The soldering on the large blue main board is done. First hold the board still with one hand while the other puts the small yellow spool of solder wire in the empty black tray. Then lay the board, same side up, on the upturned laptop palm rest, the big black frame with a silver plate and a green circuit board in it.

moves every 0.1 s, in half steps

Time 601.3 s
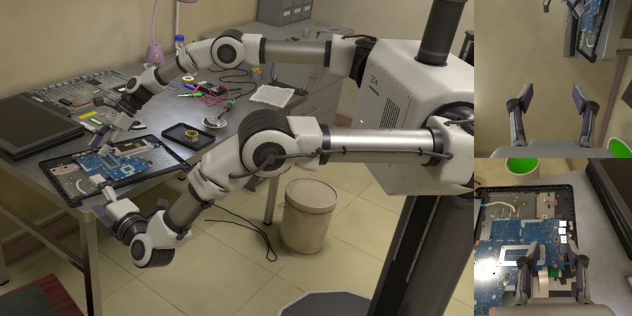C530 R414683559449575458436500577049e509600569 L439656462432499574498600501070e525595425

hold
R506498499
hold
hold
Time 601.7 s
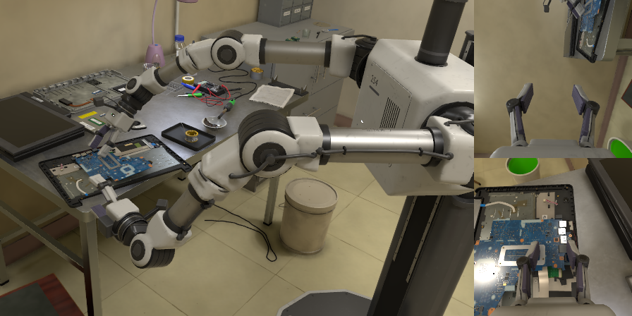C530 R415683559449575458436500577049e509600569 L439656462432498574498600501070e525595425

R506498499502500499525
hold
R506498498
hold
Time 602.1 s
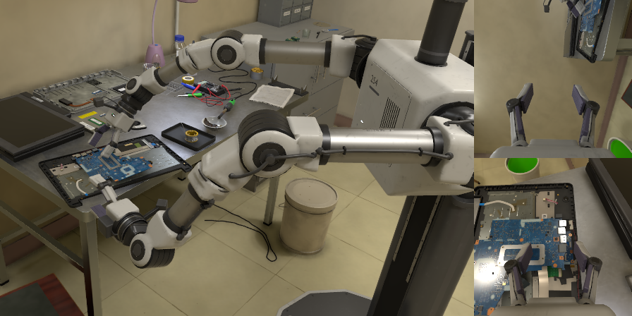C530 R415684559450576458436500577075e509600569 L439656462432499574498600501070e525595425

R506486498
R506470499
R509450505
R515436509
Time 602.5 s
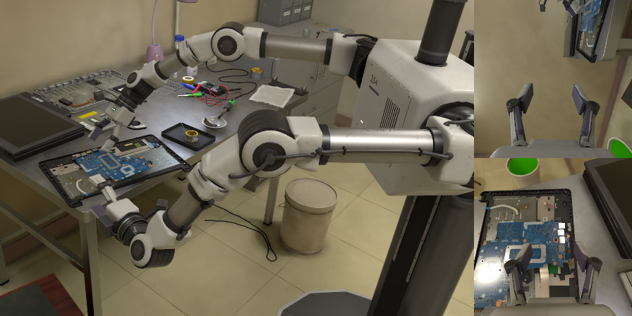C530 R415677560449576458436500577075e509595570 L439656462433498574498600501070e525595425

R523424514
R529422518
R529430518
R525446513
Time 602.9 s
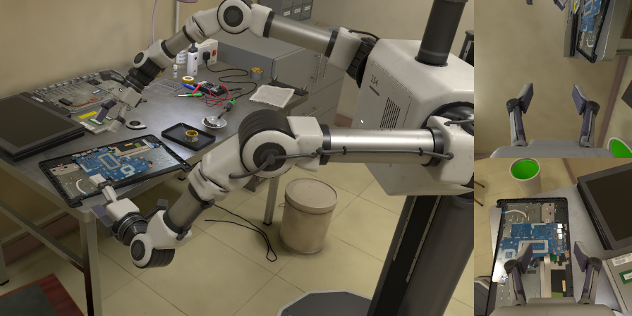C530 R420663563449575458436500577075e511577575 L439656462433498574498600501070e525595425

R517466508
R507484501
R504494498500500500500
hold
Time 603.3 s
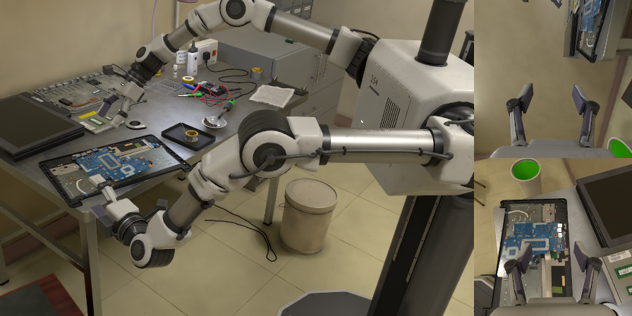C530 R421660564449576458436500577075e513573577 L439656462432499574498600501070e525595425

hold
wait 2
R502498499
hold
R502498499
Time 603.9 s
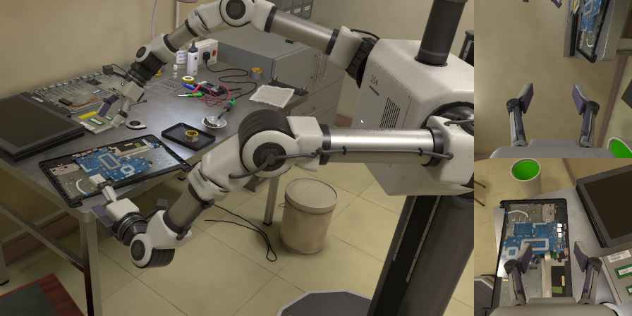C530 R421660564449576458436500577075e513573577 L439656462432499574498600501070e525595425

hold
hold
hold
hold
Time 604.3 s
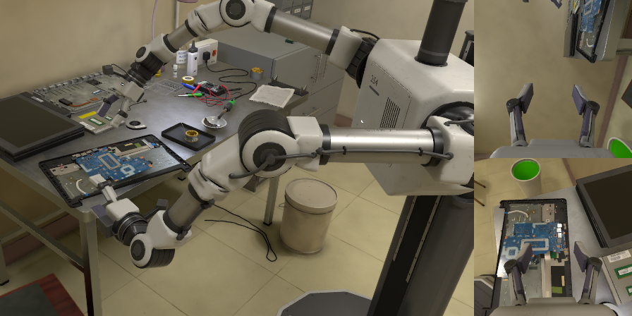C530 R421660564449575458436500577075e513573577 L439656462432498574498600501070e525595425

hold
hold
hold
hold
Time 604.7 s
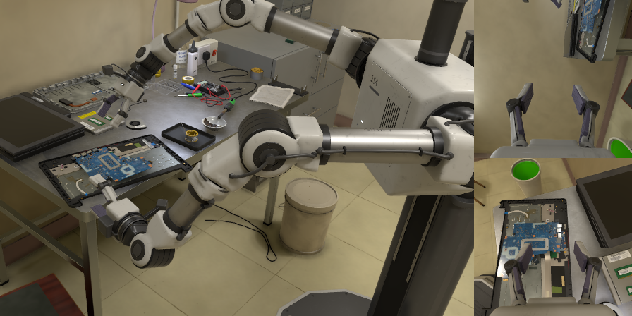C530 R421660564449575458436500577075e513573577 L439656462432498574498600501070e525595425

done
